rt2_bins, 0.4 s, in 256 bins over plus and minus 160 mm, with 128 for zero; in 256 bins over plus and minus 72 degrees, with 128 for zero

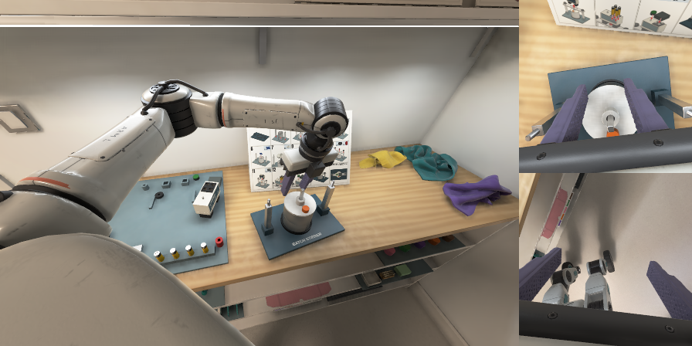R 360 -280 1129, 0 0 -100, -43 -90 0, 128. L 520 164 982, 15 21 -97, 81 -59 -1, 55. Base. Head 33 40. Camera 141 46 1365, 64 42 -64, 54 -84 0

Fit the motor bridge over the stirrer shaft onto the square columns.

0 128 128 128 128 128 128 0 99 186 130 130 126 152 146 128 128 128 128 128
